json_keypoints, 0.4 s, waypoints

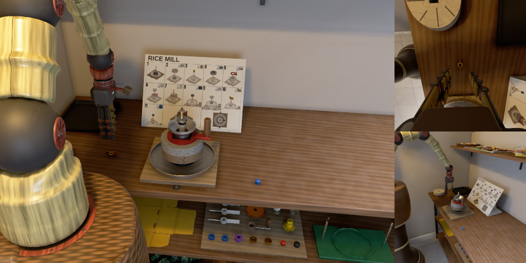R 657 -42 115, 0 0 -100, 98 -22 0, 48. Base. Camera -502 -225 840, 84 -9 -54, -11 -99 1
{"arm": {"points": [657.3, -42.0, 235.4, 623.9, -34.4, 115.4, 690.8, -49.2, 115.4]}, "base": [0.0, 0.0, 0.000]}

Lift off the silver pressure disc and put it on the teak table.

{"arm": {"points": [647.1, -84.7, 347.5, 611.7, -76.7, 227.5, 682.4, -92.4, 227.4]}, "base": [-0.1, 0.0, 0.000]}
